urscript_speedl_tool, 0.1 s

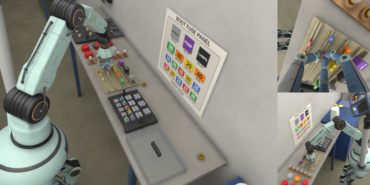R -145 825 1081, 1 100 1, 90 -1 43, 5, tips 0 -11 147, 8 6 145, -8 6 145. Base. Camera 1753, 5 69 72, 100 -7 0

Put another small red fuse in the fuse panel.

speedl(in_tool([-0.178, -0.019, -0.078, 0.00, 0.00, 0.00]), a=5)
rq_move(255)
set_thumb([0.000, 0.000, 0.000])
set_index([0.000, 0.000, 0.000])
set_middle([0.000, 0.000, 0.000])
set_base([0.000, 0.000, 0.00])
